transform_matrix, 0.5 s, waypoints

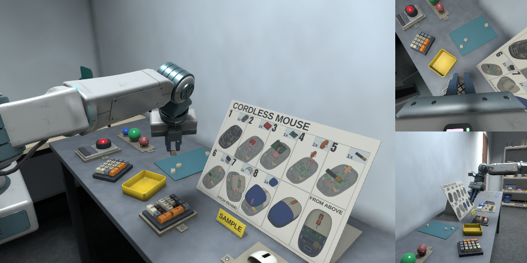R 512 -205 180, 23 42 -88, 88 -48 0, 13. Camera 138 -791 505, 57 73 -38, 79 -62 -1
matrix: 0.425 0.876 0.227 0.512 0.769 -0.482 0.419 -0.205 0.477 -0.004 -0.879 0.180; gripper: 0.013

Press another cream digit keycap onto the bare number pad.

matrix: 0.010 1.000 0.002 0.480 0.881 -0.009 0.473 -0.253 0.473 -0.003 -0.881 0.099; gripper: 0.012
